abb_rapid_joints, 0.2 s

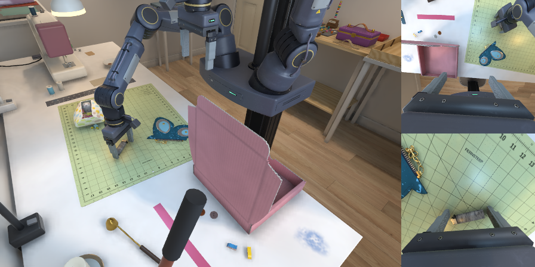R joints -2 85 19 48 -47 59 -90, 623 -55 16, 0 0 -100, 84 55 0, 88. L joints -21 16 3 98 -20 75 31, 409 124 379, 0 0 -100, 0 -100 0, 100. Torso joints 565. Base. Camera 768 610 621, -47 -60 -65, -80 60 2
T_ROB_R: MoveAbsJ [-1.9,84.5,18.9,48.4,-47.1,59.2,-89.9], vmax, fine, tool0;
T_ROB_R: g_MoveTo 88.0;
T_ROB_L: MoveAbsJ [-21.2,16.3,3.5,98.0,-20.0,75.2,31.4], vmax, fine, tool0;
T_ROB_L: g_MoveTo 100.0;
Set_torso [565.2];
Set_base [0.0,0.0,0.0];

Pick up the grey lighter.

T_ROB_R: MoveAbsJ [-1.7,84.3,18.9,49.0,-47.2,58.5,-89.7], vmax, fine, tool0;
T_ROB_R: g_MoveTo 85.0;
Set_base [-0.2,0.2,0.0];
